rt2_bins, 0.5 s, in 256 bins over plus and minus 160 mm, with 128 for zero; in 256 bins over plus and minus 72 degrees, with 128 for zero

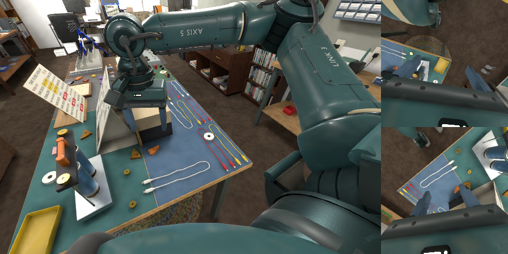R 412 -103 1120, 0 1 -100, 48 88 1, 69. L 207 285 1230, 0 0 -100, 0 100 0, 110. Base. Head -31 42. Camera 100 -43 1386, 63 -39 -67, -52 -85 0

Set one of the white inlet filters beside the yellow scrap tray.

0 156 58 71 128 128 97 94 128 128 128 128 128 128 0 128 128 128 128 128
